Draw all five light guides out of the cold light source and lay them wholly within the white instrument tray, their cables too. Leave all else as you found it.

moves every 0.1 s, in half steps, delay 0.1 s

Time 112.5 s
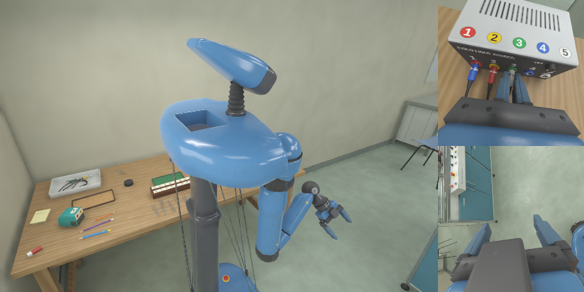C526 R637699441563572470425544451094e550706422 L579731678562571533547500412012e521677583

L472500483
L460500478
L456498475
L457496476
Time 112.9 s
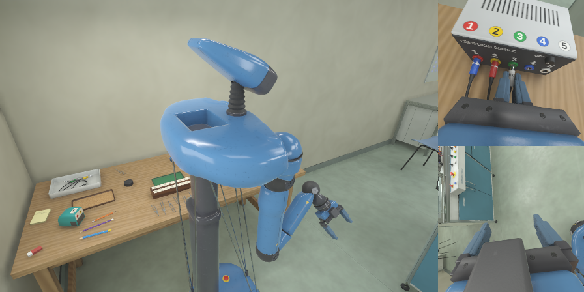C526 R637699442563572470425544451094e550706422 L574731675562571534547500412012e517683577

L466490481
L479474487
L492456491
L498436490500500500500
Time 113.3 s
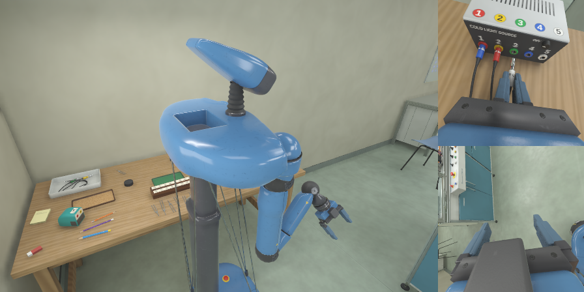C526 R637699441563572470425544451094e550706422 L567726671562571534548500412012e514687573

L499418492
L497406492503500497500
L494400495502502494500
L490398496502502494500
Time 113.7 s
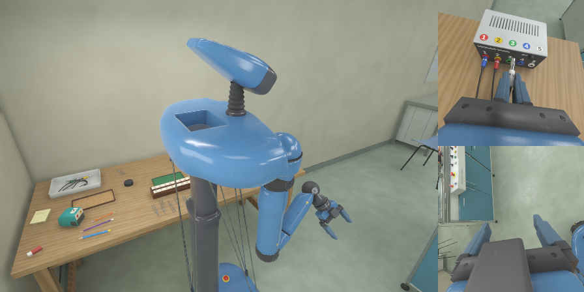C526 R637699441563572470425544451094e550706422 L567711670563570535548500412012e514687573

L489398498504502493500
L489400498502502491500
L489398501504502490500
L490398502505502491500
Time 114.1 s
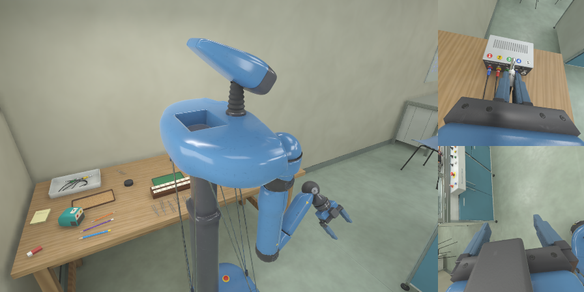C526 R637699441563572470425544451094e550706422 L565688669567566535547500412012e513684577

L492398503505504491500
L495398503504504493500
L496398502504502493500
L493398499504502490500
